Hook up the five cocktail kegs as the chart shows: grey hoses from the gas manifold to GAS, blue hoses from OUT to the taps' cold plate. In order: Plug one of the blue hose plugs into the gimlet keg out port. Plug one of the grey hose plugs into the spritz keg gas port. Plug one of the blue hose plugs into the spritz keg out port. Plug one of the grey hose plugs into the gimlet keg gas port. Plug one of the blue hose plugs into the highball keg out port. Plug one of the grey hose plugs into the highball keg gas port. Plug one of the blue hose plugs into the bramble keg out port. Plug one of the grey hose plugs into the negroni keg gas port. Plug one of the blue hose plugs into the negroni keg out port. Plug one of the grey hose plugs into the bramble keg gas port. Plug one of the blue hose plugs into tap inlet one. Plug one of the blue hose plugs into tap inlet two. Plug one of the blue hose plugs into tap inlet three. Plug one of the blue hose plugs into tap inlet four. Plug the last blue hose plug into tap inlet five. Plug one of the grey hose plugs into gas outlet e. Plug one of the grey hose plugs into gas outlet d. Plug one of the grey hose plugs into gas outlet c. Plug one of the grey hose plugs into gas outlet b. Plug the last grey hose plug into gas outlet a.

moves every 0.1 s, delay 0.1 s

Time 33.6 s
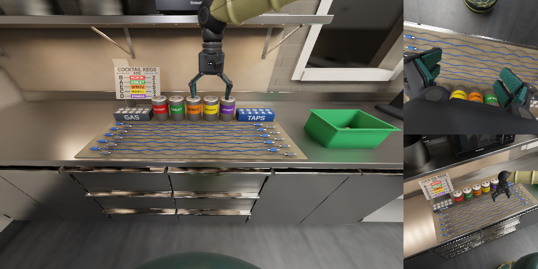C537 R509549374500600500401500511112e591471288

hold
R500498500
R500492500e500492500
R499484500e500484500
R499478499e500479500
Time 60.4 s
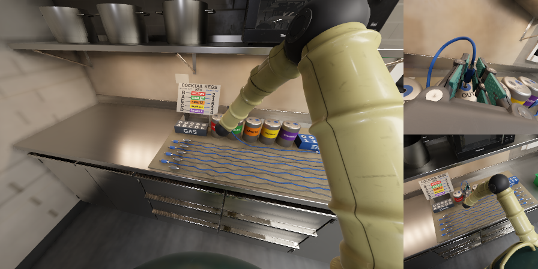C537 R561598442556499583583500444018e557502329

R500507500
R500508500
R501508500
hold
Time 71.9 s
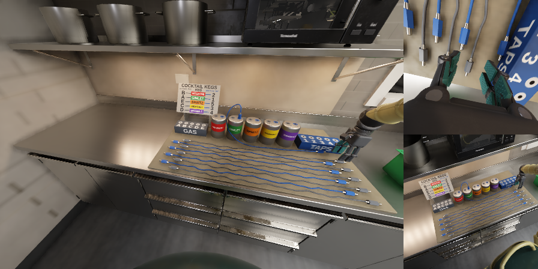C537 R694634385499600500520500598044e643512298

R501518499
R500516500
R499513500
R499509499
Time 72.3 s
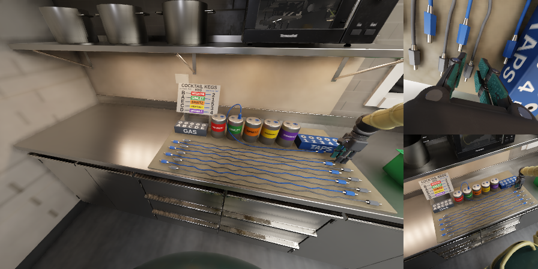C537 R694642385499600500520500598029e643516300

R499505499
R499502500
hold
hold
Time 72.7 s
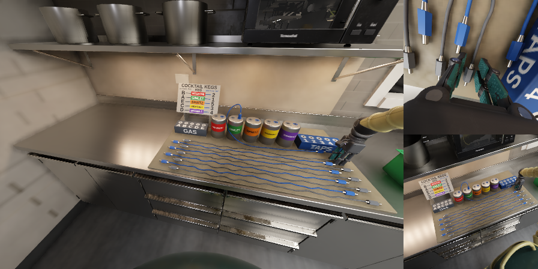C537 R694644385499600500520500598029e644517301

R499499500500500500471
hold
hold
hold
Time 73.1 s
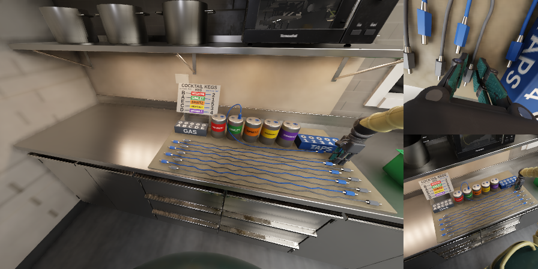C537 R694644385499600500520500598018e644517300

hold
hold
R497487500502502500500
R493474501504505501500e499482484
R484462502508509502500e497472476
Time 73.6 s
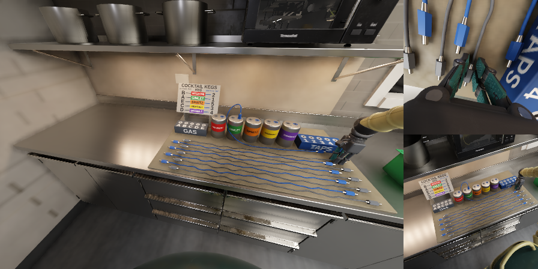C537 R694641385499600502522498597018e643513297

R475458503510512503500e492466473
R467460505511513503500e488464473
R462465506512514503500e487466474
R459470507512514504500
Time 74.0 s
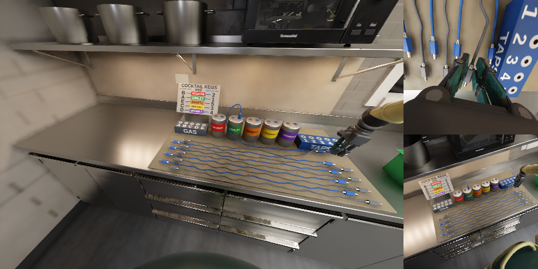C537 R683624386497598518540485591018e639498286

R459473506512514505500
R458475505512514504500
R456477506513514504500
R454478507513513504500
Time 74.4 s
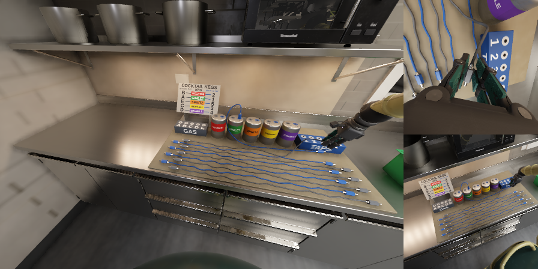C537 R665613389497593537559472576018e630486278

R454479507513513505500
R453480507513512505500
R452481507513512505500
R450481507514512505500
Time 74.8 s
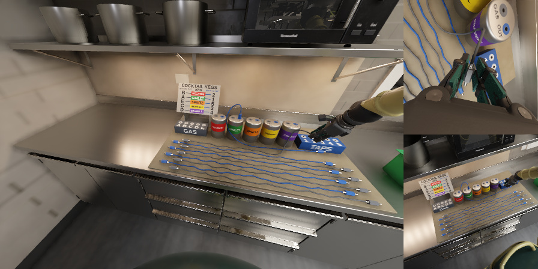C537 R645604392500584554574464556018e621476272

R449482507514511505500
R448482508515510506500
R448483508515509507500
R448484508516508507500e501499494
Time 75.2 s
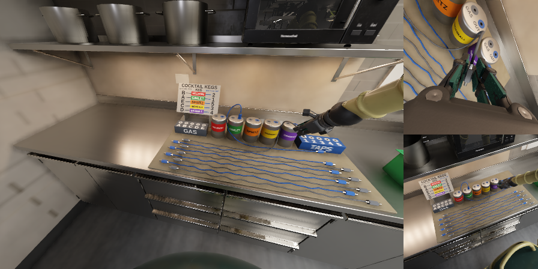C537 R623597395504571571585461534018e617472268

R448484508516507507500e506503498
R447484509516505508500e515509501
R448485510517504509500e521514506
R450487511517503510500
